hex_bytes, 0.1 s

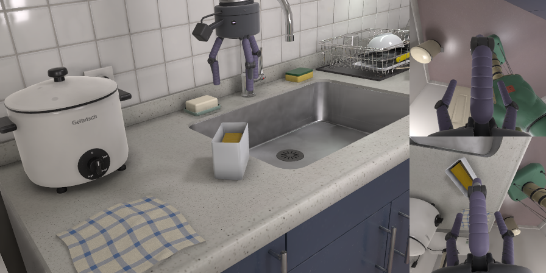R 53 212 767, 0 100 1, 97 0 -23, 82. L -144 171 72, 0 100 0, 15 0 99, 102. Camera 1272, -3 39 92, 100 9 0

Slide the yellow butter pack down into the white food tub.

7FF7FF7FA800800800328800800800800800800000
